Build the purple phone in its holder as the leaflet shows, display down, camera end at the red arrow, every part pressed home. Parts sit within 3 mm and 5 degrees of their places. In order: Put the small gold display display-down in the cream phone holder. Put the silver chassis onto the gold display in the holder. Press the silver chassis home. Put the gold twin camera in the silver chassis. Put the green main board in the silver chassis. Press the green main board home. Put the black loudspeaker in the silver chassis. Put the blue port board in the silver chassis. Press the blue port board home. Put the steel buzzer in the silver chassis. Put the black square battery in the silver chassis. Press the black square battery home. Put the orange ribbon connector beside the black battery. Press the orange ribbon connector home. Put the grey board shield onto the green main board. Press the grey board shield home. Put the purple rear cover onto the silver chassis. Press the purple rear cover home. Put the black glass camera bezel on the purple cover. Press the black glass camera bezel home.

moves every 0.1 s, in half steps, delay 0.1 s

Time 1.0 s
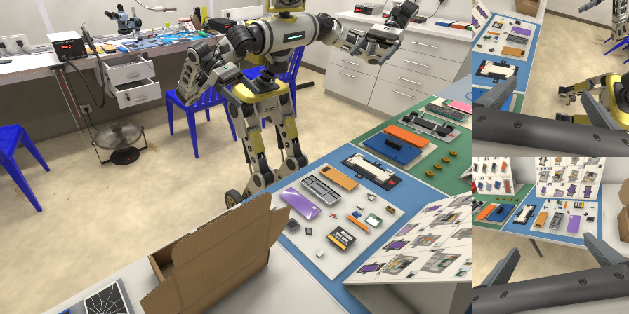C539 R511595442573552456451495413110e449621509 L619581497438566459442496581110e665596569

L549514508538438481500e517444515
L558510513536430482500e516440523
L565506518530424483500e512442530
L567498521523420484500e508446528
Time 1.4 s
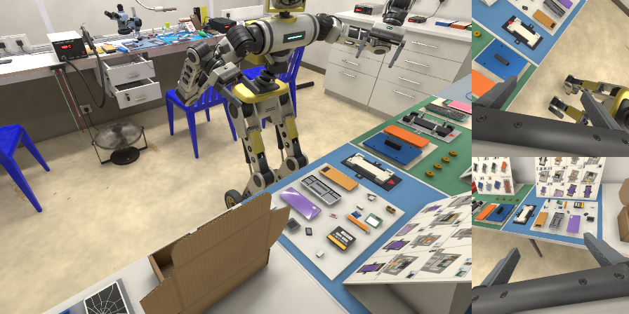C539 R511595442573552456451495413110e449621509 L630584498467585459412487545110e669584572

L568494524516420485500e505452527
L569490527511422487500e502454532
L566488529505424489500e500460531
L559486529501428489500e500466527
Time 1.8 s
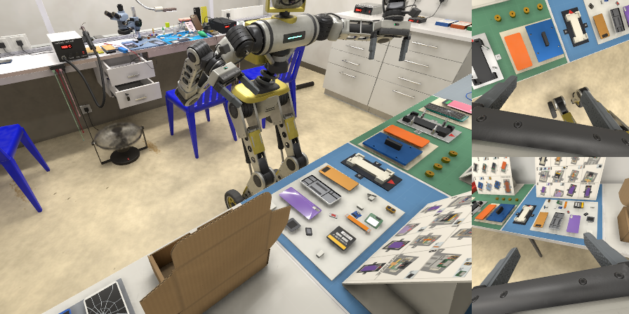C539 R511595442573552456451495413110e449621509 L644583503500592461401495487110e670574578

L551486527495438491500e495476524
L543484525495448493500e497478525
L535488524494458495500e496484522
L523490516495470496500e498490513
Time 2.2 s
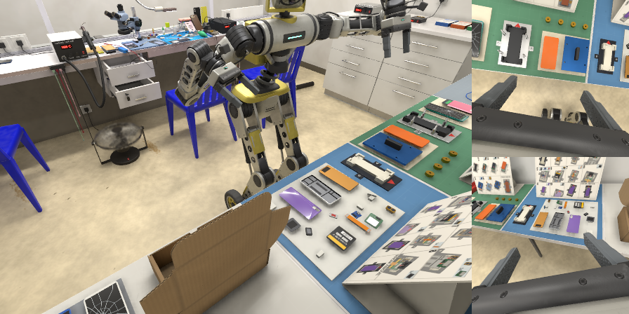C539 R511595442573552456451495413110e449621509 L655581509522591464415500447110e669568584

L513496511497482496500e497492505
L505498504498492499500e498496499
L502500501500498500500
hold
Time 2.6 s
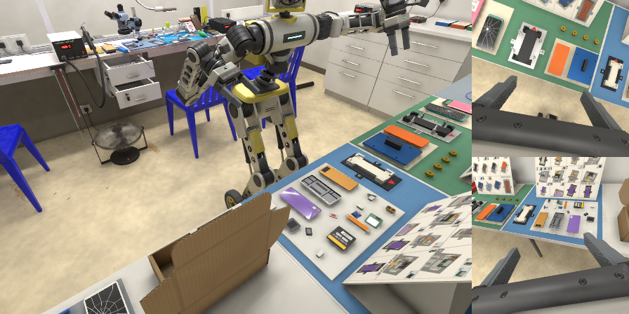C539 R511595442573552456451495413110e449621509 L659579512531589467428500431110e669566586

L500500500
hold
B500500497
B500500490
B500500481
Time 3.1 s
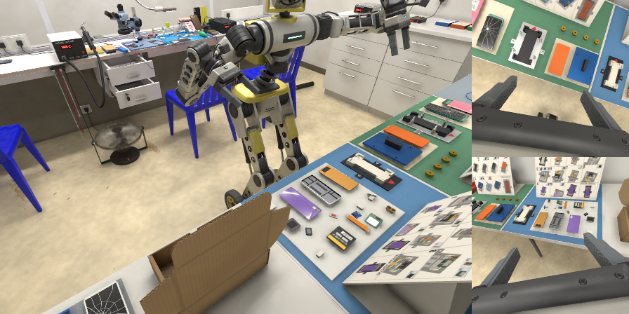C539 R511595442573552456451495413110e449621509 L659579512531589467427500431110e669566586

B500500472
L499500497 B500500464
R497500501 B500500457
B499500449
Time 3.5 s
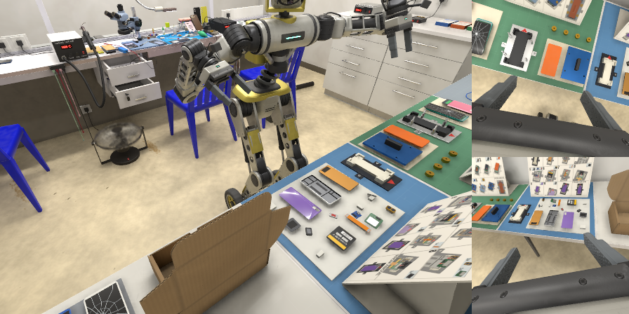C539 R502595445569552450444495417110e446621516 L656579503529589465422500437110e671566576

B499500442
B500500436
B500500431
B500500427
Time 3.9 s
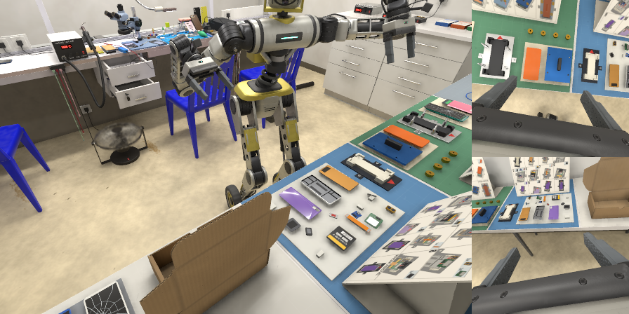C539 R484595454560552439431495428110e441621533 L645579485522589461413500451110e673566554

L498500499 B499500423
B499500420
B499500417
B500500416
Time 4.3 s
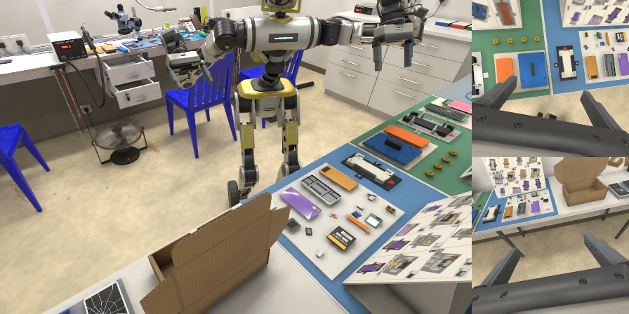C539 R463595469545552427417495445110e440621557 L627579463513589457404500472110e670566524

B500500416
B500500416
B499500418
B499500420
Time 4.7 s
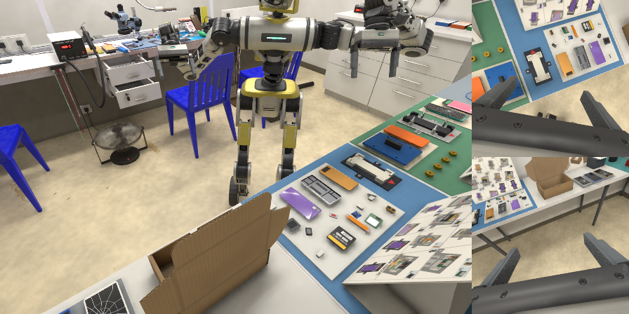C539 R445595492525552418406495468110e444621582 L602579445502589455400500497110e659566494

B499500424
B500500428
B500500433
B500500438
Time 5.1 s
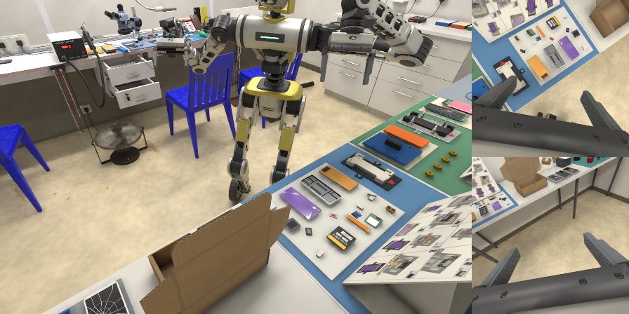C539 R435595513508552415401495487110e453621604 L579579435492589455401500517110e642566469

B500500445
L502500501 B500500452
B499500459
B499500467
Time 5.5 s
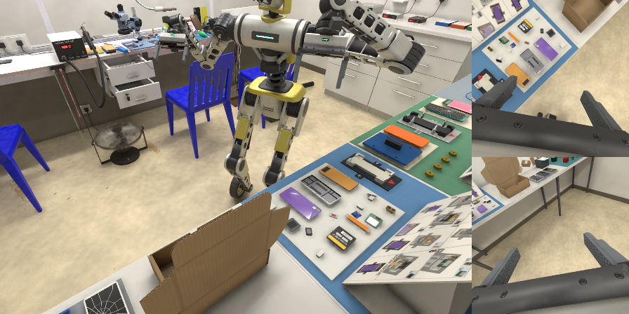C539 R429595534492552415400495507110e463621619 L556579431484589458407500536110e627566454

B500500475
R501500498 B500500484
R500500496 L503500499 B500500493
B503500498
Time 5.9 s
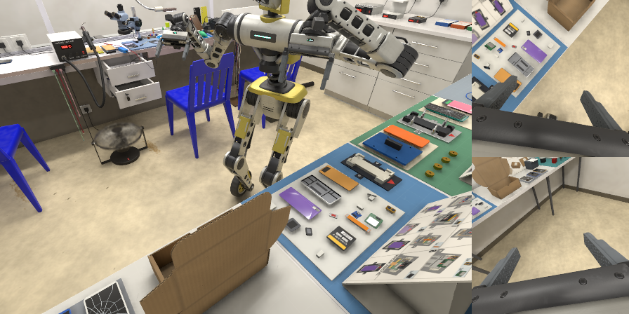C539 R428595544485552416401495515110e468621625 L546579430481589459410500543110e619566447

R500500500 B510500500
B518500499
B526500499
B534500498
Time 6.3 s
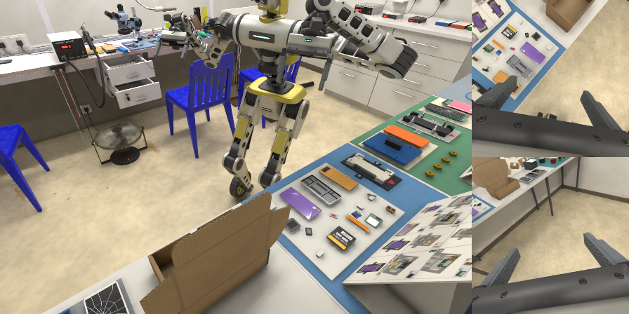C539 R426595541485552416401495515110e466621622 L544579427480589459410500543110e617566444

B541500498
B548500498
B554500497
B559500497
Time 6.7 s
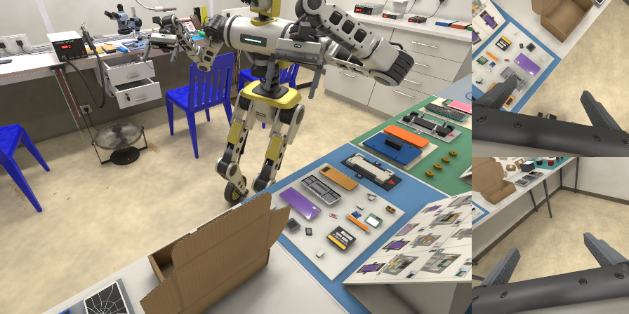C539 R416595528484552416401495515110e457621609 L534579413480589459410500544110e606566430

B563500497
B567500497
B570500497
B572500497
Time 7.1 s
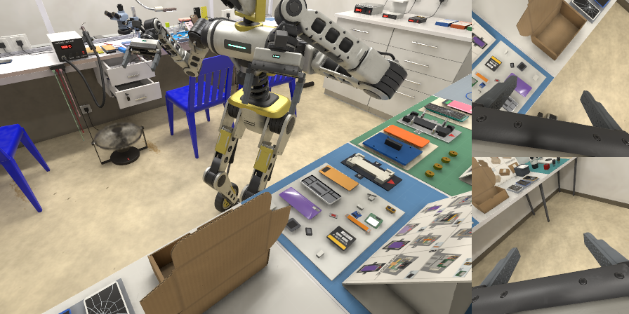C539 R403595510484552416401495516110e442621588 L519579395480589459410500544110e590566408

B572499496
B572499496
B571500496
B570500497
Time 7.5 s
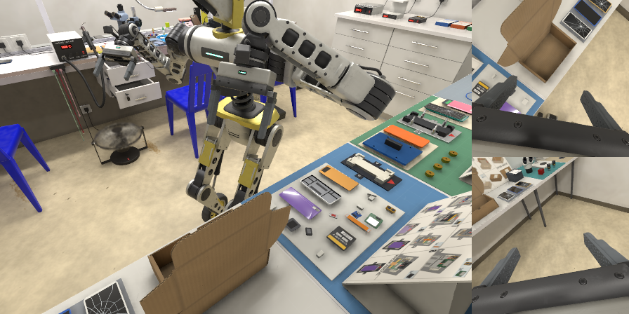C539 R382595483483552416402495517110e424621564 L497579367479589460411500546110e570566382

B567500497
B563500497
B558500497
B552500498
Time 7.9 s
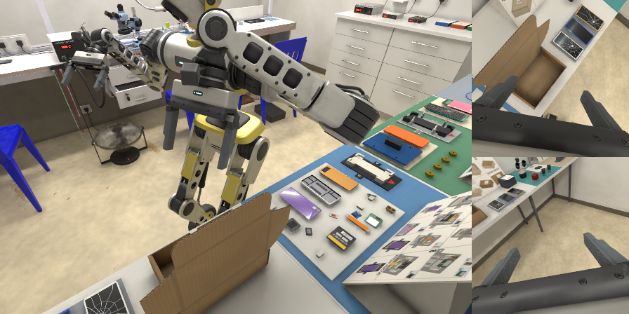C539 R364595461482552417402495518110e408621541 L479579344479589460411500546110e552566358

B546500498
B539500498
B532500498
B525500499
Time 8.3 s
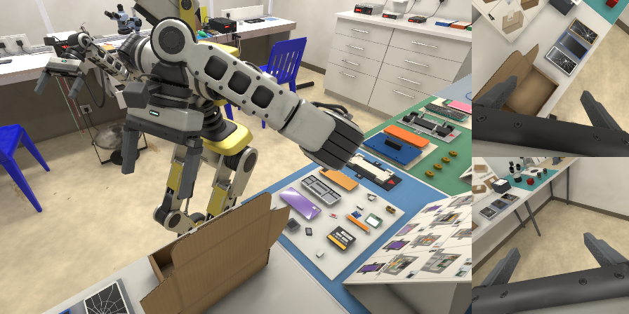C539 R352595446481552417402495519110e396621526 L466579327479589460412500547110e539566342

B517500499
B509500500
B502500502
B500500509
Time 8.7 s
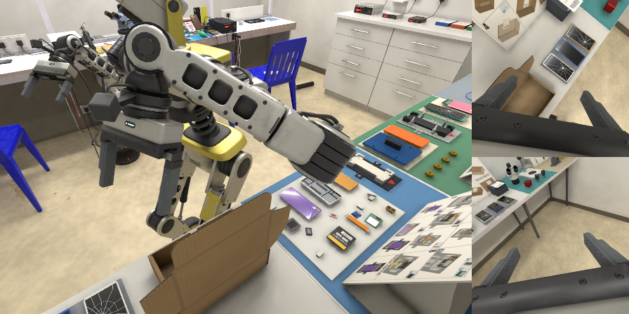C539 R347595440481552417402495519110e391621519 L460579321479589460412500547110e534566335

B499500518
B500500528
R501500498 B500500537
L502500501 B501500545
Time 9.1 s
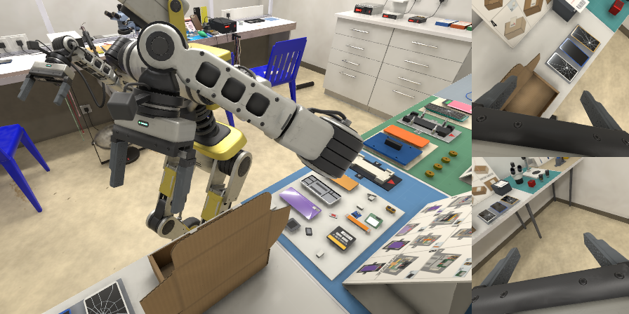C539 R348595435485552416401495514110e388621516 L467579322481589459410500543110e539566339

B500500552
R501500498 B500500559
L502500501 B500500566
B500500571
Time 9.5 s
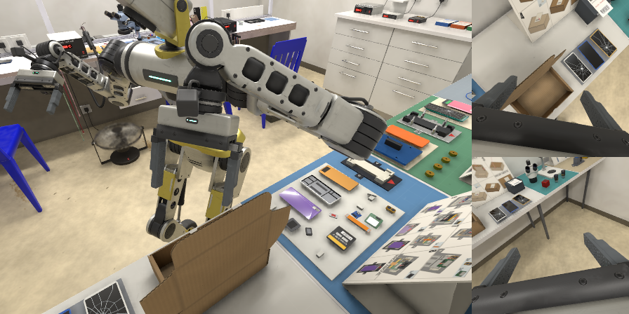C539 R351595417498552415400495499110e378621504 L485579324487589457404500529110e555566352

B499500576
B499500579
R500500500 B500500582
B500500583
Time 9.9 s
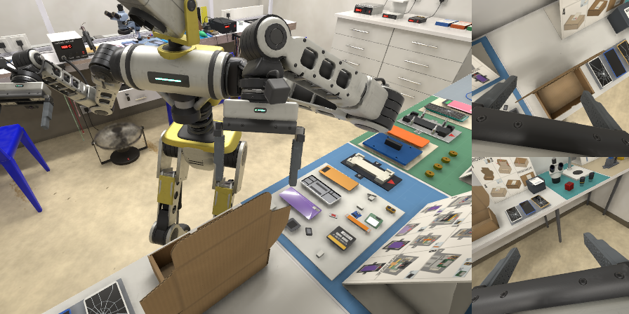C539 R360595393517552416403495477110e367621484 L512579332497589455400500507110e573566375

B500500583
L502500501 B499500582
B499500581
B499500578
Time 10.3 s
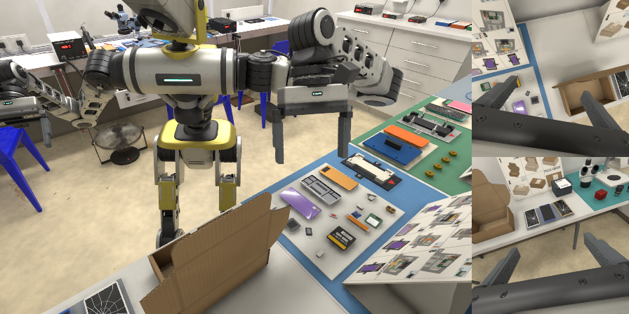C539 R376595370537552423411495454110e360621459 L538579347508589455402500482110e587566404

B500500574
B500500569
B500500564
B500500557
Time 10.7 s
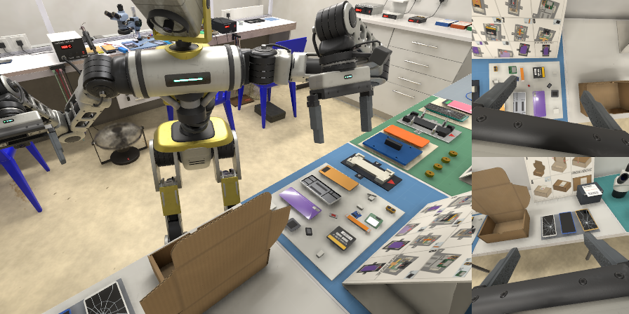C539 R395595352553552433424495436110e360621437 L558579367518589458408500461110e593566433

L498500499 B500500550
B499500542
R497500501 B499500534
L500498500 B500500524
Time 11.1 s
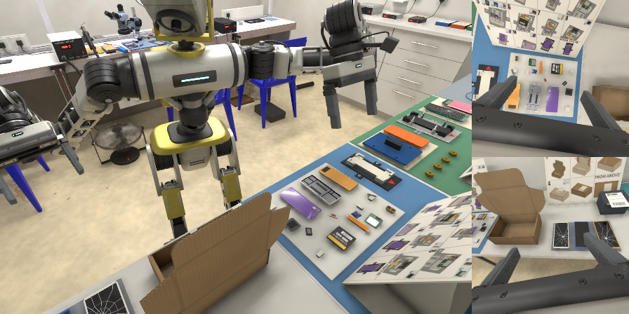C539 R410595343563552442434495425110e362621421 L569579382524589461415500447110e593566453

B500500515
R498500499 L499500497
hold
hold
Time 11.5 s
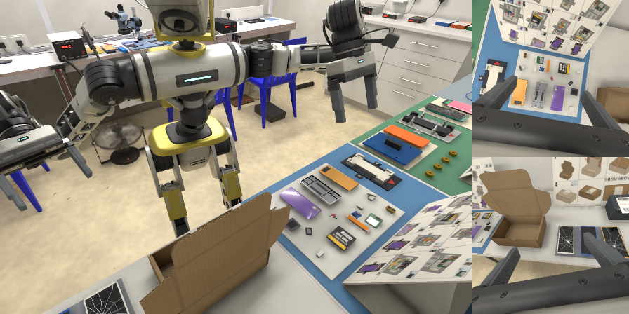C539 R415595341566552445438495421110e364621416 L572579388526589463418500443110e593566460

hold
hold
L502510501
L505524503
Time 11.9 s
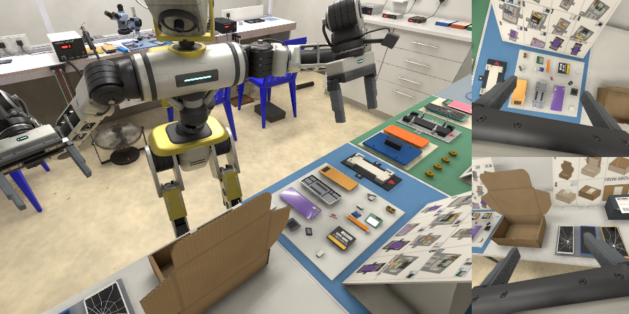C539 R414595341565552445438495422110e364621416 L572579388526589463418500443110e593566459

L510546507
L514564509500498500500
L515582510500496500500
L516590508
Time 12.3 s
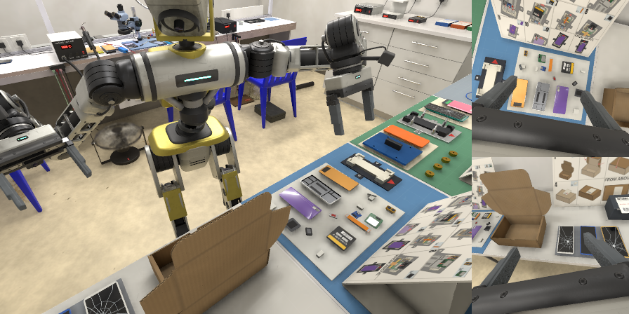C539 R414595341565552445438495422110e364621416 L574590389526589463418500442110e593569465

L516586508500498500500
L514574509
L508552506
L505532504
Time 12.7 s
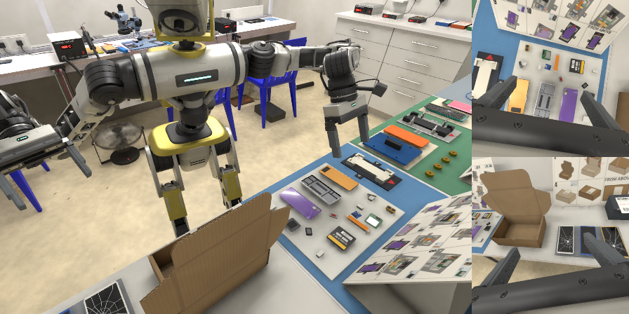C539 R414595341565552445438495422110e364621416 L577607391527589464419500441110e591572475

L502514501
L502504501
hold
L500500500
L500502500500498500460
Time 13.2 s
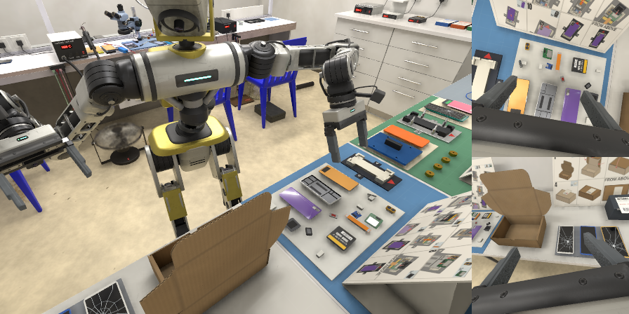C539 R414595341565552445438495422110e364621416 L578610391527589463419500441110e590572477

L501510503500498500460
L504522511501498503469
L508538526503498504500
L513554542505500504500
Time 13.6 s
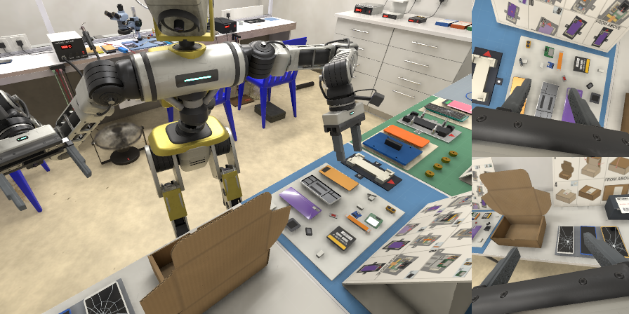C539 R414595341565552445438495422110e364621416 L578612392527589464420500440064e590572478

L517566557506500505500
L522570566508498506500
L521572568510498507500
L521574563510498507500
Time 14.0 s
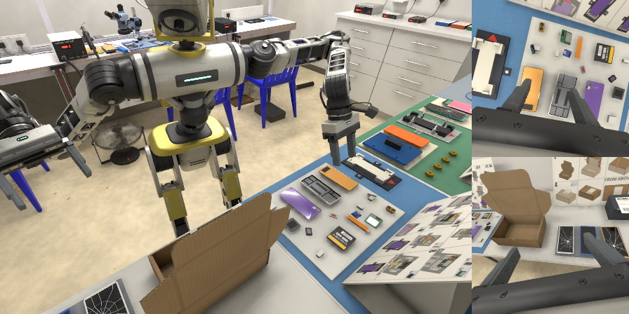C539 R414595341565552445438495422110e364621416 L582627405523592469420500439064e586567490

L517574553506498505500
L512568539505498504500
L507550523505498503500
L502532510
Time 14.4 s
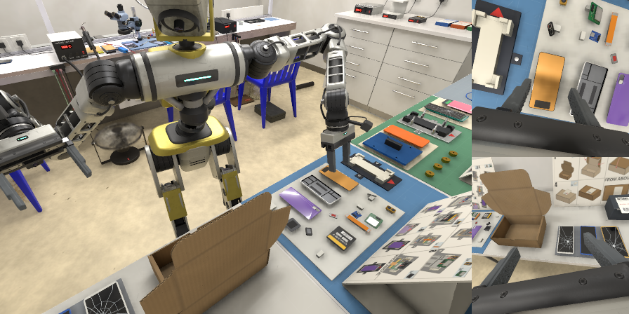C539 R414595341565552445438495422110e364621416 L585642415520595474421500438064e583563495

L499514502
L499504502
hold
L500500500
hold
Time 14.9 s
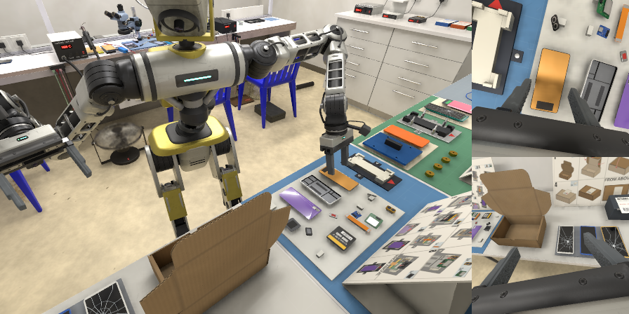C539 R414595341565552445438495422110e364621416 L585645416520595475422500438064e583564495

hold
L501500498
hold
L501498498
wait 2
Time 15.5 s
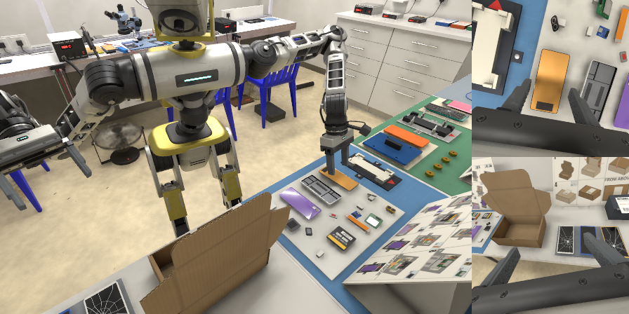C539 R414595341565552445438495422110e364621416 L585645415520595475422500438064e583564494

hold
L499512502
L499522502
L499532502
L499536502
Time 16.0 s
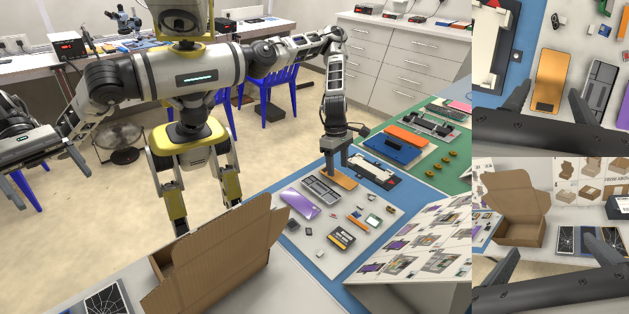C539 R414595341565552445438495422110e364621416 L585647415520595475421500438064e584565494

L499530502
L500518500
hold
hold
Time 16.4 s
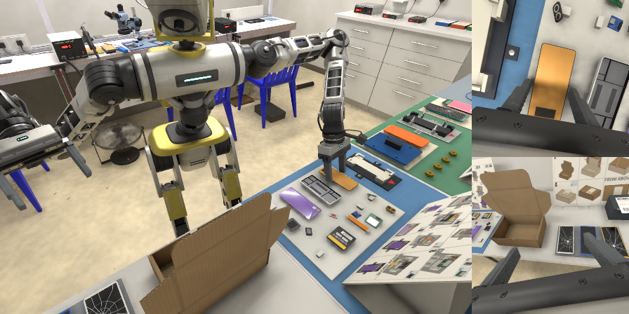C539 R414595341565552445438495422110e364621416 L585653416520595475422500438064e585567492

hold
hold
L500500500500498500485
hold
hold
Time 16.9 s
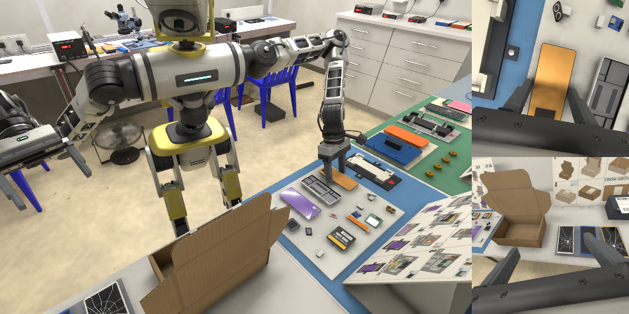C539 R414595341565552445438495422110e364621416 L585653416520595475422500438056e585567492

hold
L500500500500500500493
L500496500
L502488501
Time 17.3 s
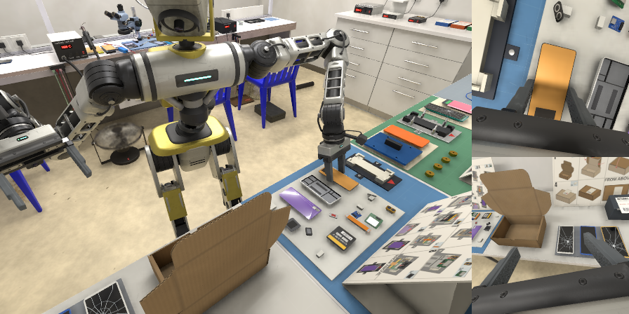C539 R414595341565552445438495422110e364621416 L585653416520595475422500437056e585567492

L512468503
L526452510500502500500e482480533
L554456522
L580470532500502500500
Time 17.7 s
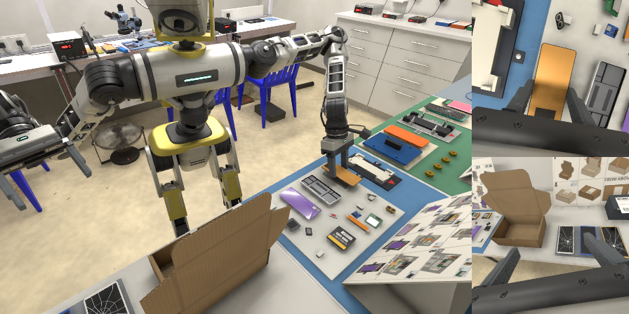C539 R414595341565552445438495422110e364621416 L588647417520595475422500438056e583564495

L595486539500502500500
L595500539500502500500
L586514534
L570524529501502498500
